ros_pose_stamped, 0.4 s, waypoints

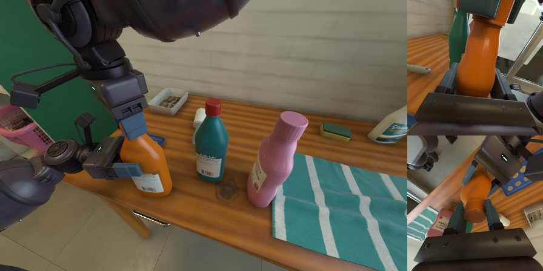R 494 235 243, 0 0 -100, 44 90 0, 38. L 490 245 144, 29 -96 1, -96 -29 1, 61. Camera 319 26 427, 70 23 -68, 31 -95 0
right_pose: {position: {x: 0.4935, y: 0.2355, z: 0.2435}, orientation: {x: 0.228, y: 0.974, z: -0.001, w: 0.001}}
right_gripper: {position: 0.0383}
left_pose: {position: {x: 0.4900, y: 0.2447, z: 0.1440}, orientation: {x: 0.569, y: -0.416, z: 0.567, w: 0.426}}
left_gripper: {position: 0.0613}

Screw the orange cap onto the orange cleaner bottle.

right_pose: {position: {x: 0.4939, y: 0.2357, z: 0.2435}, orientation: {x: 0.279, y: 0.960, z: -0.002, w: 0.000}}
right_gripper: {position: 0.0290}
left_pose: {position: {x: 0.4902, y: 0.2448, z: 0.1439}, orientation: {x: 0.578, y: -0.406, z: 0.572, w: 0.417}}
left_gripper: {position: 0.0516}
